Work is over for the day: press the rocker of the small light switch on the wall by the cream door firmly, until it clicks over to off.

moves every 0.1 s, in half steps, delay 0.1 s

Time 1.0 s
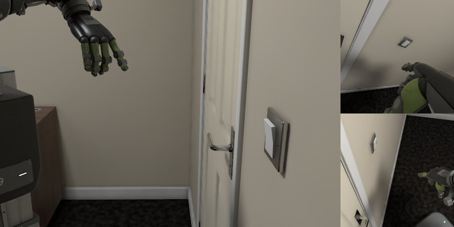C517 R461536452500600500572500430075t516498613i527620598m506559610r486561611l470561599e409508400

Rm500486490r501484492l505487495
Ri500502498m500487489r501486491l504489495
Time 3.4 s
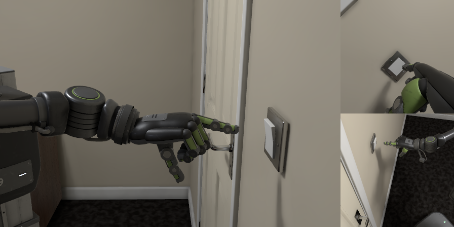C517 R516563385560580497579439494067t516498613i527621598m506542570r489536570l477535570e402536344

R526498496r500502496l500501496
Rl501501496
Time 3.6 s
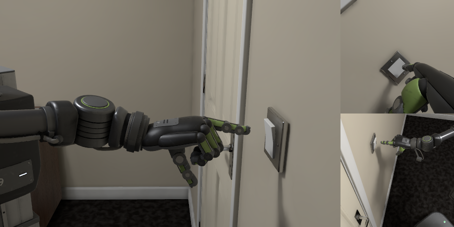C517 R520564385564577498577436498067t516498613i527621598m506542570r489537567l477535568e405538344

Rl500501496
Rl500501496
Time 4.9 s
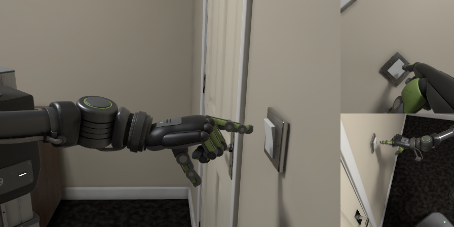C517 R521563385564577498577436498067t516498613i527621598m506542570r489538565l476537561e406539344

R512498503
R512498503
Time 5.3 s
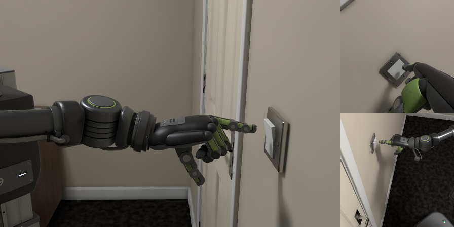C517 R523563385564577498577436498067t516498613i527621598m506542570r489538565l476537561e407539345

R512498503
R512498503
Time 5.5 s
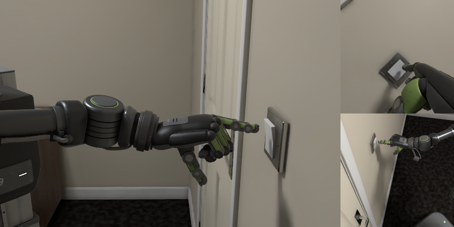C517 R524563385564577498577436498067t516498613i527621598m506542570r489538565l476537561e408538345

R512498503
R512498501
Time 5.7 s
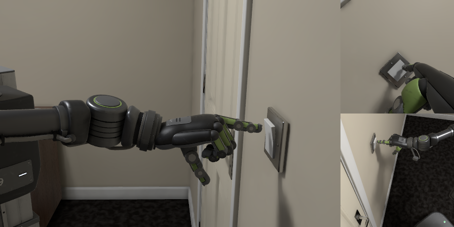C517 R525563385564577498577436498067t516498613i527621598m506542570r489538565l476537561e409538346

R512498503
R510498502
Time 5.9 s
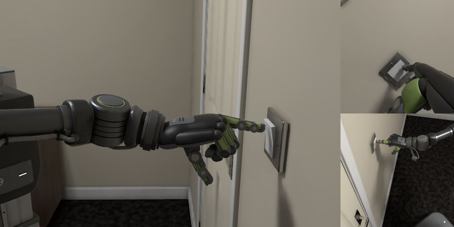C517 R526563385564577498577436498067t516498613i527621598m506542570r489538565l476537561e410538346

R512500503i500503498
R514500501i501506495
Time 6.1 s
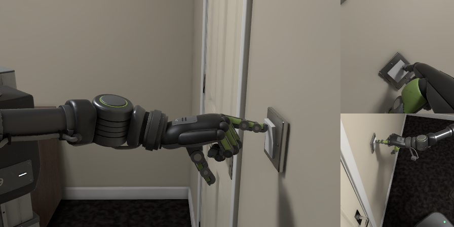C517 R527563385564577498577436498067t516498613i527620599m506542570r489538565l476537561e410538347

R518502502
R516500502i501504496
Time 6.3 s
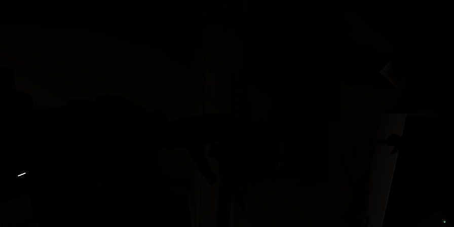C517 R528563385565576498576435498068t516498613i527622597m506542570r489538565l476537561e411539347

R501500502i501504496
Ri501506494
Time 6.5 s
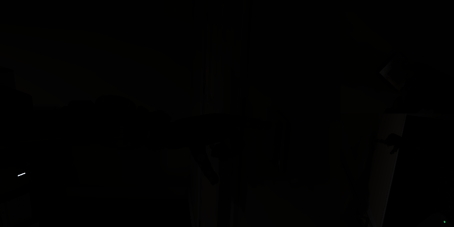C517 R528562385565576498576435498068t516498613i527623596m506542570r489538565l476537561e412539347

hold
R500500502i501506494
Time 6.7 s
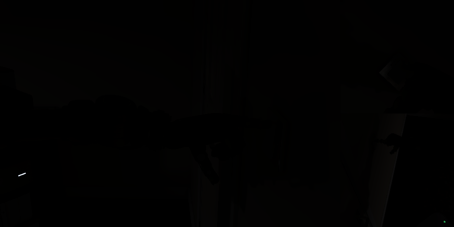C517 R529563385565576498576435498069t516498613i527625595m506542570r489538565l476537561e411539347

Ri502505494
R501500502
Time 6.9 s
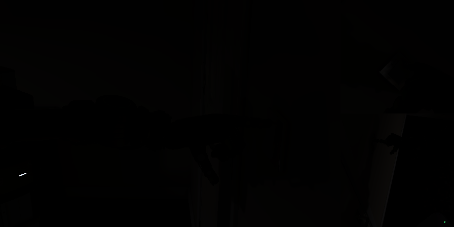C517 R528563385565576498576435498070t516498613i528627592m506542570r489538565l476537561e411539347

R493500502i501502498
R473500501
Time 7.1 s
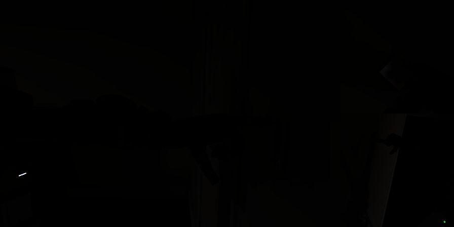C517 R529563385564576498576436498071t516498613i528628591m506542570r489538565l476537561e412538347

R446498501
R417498502
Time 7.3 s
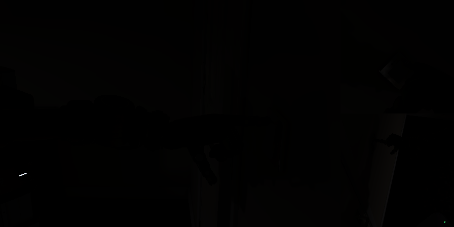C517 R527563385564577498577436498071t516498613i529629590m506542570r489538565l476537561e410538347

R401498502
R399498501e419504471
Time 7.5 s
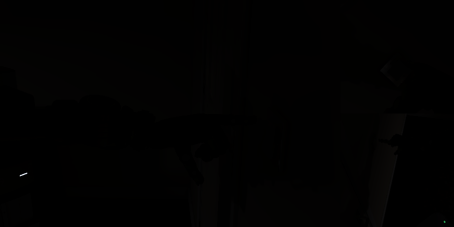C517 R520563385564577498576436498072t516498613i529630589m506542570r489538565l476537561e404538344

R411500500
R434500502
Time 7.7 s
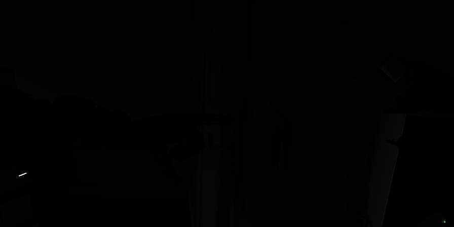C517 R510562385565576498576435498072t516498613i529630589m506542570r489538565l476537561e396538341

R458500504
R481500503
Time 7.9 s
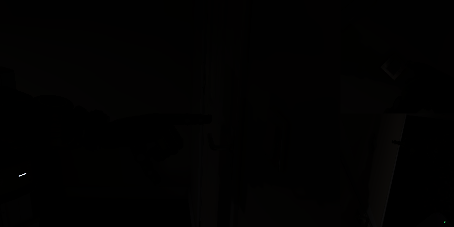C517 R502563385565576498576435498072t516498613i529630589m506542570r489538565l476537561e390538339

hold
hold
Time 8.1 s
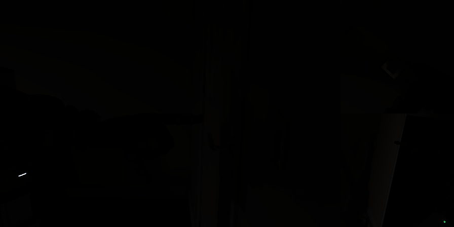C517 R500563385564576498576435498072t516498613i529630589m506542570r489538565l476537561e388538339

hold
R500500502
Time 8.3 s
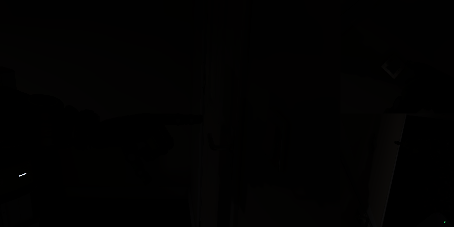C517 R500563385564577498577436498072t516498613i529630589m506542570r489538565l476537561e388538339

Rt500503500i498484514m500509525r499502521l499504519
Rt500499500i496470521m500543545r499523543l496529536
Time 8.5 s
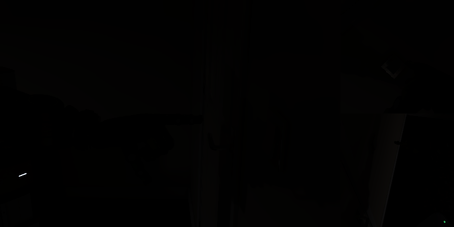C517 R500563385564577498577436498072t516498613i529630589m506542570r489538565l476537561e388538339

Rt500499500m500554541r499558543l495560527
Rm500547520r501561525l494552514
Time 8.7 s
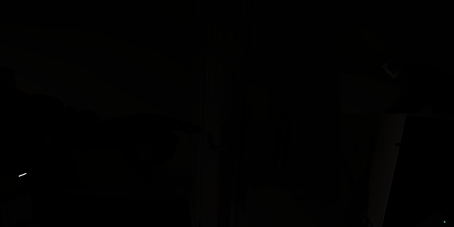C517 R500563385564577498577436498071t516499613i526611604m504561606r488546597l474549589e388538339

Rm502528502l497535496
Rm501513499r501517497l500512495
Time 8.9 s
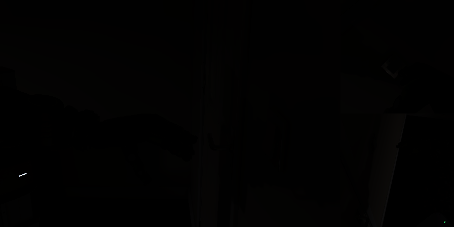C517 R500563385564577498577436498083t516498613i525601609m505593615r488592613l470590595e388538339

Rr500506498
hold
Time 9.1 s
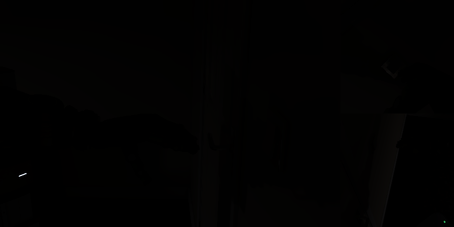C517 R500563385564577498577436498083t516498613i525600610m506601615r489601610l470596592e388538339

hold
hold
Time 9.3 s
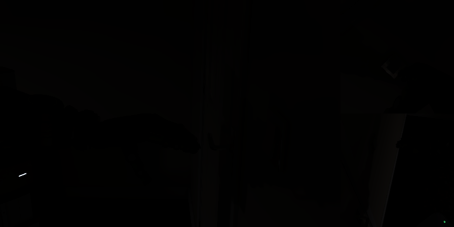C517 R500563385564577498577436498083t516498613i525600610m506602615r488600611l471597591e388538339

hold
hold
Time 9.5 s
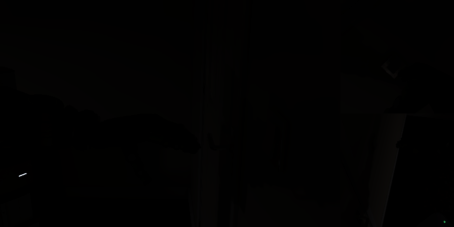C517 R500563385564577498577436498083t516498613i525600610m506602614r488600611l471597591e388538339

hold
hold
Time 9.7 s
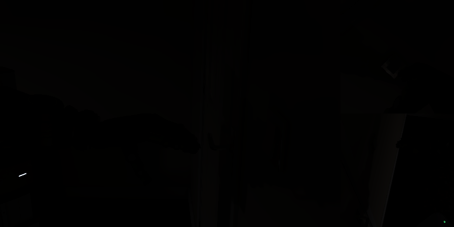C517 R500563385564577498577436498083t516498613i525600610m506602614r488600611l471597591e388538339

hold
hold
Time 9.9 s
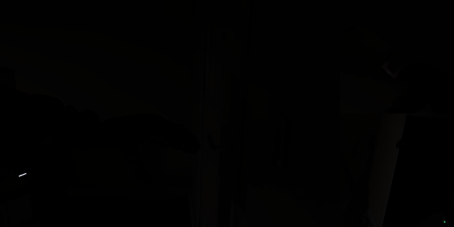C517 R500563385564577498577436498083t516498613i525600610m506602614r488600611l471597591e388538339

done
